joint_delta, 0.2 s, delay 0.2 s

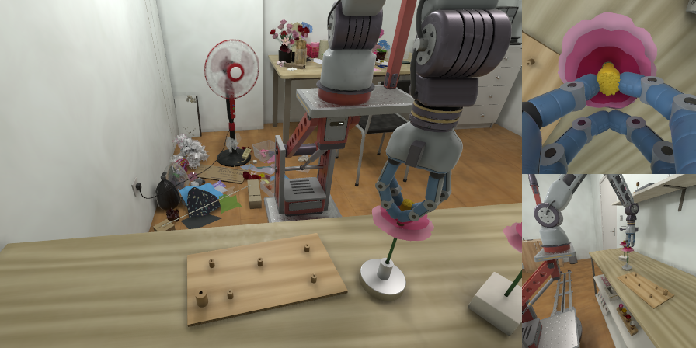R joints 9 36 109 -1 34 -50, 715 -84 1015, 1 -1 -100, 74 67 0, 12, tips 18 -14 145, 18 14 146, -18 4 145, -18 -5 145. Torso joints 553. Base. Camera 1062 -362 1327, -84 9 -54, 12 99 -1

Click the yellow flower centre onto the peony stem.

R499496500498504502488t501521490i500468482m500472481r500528482 B500500500
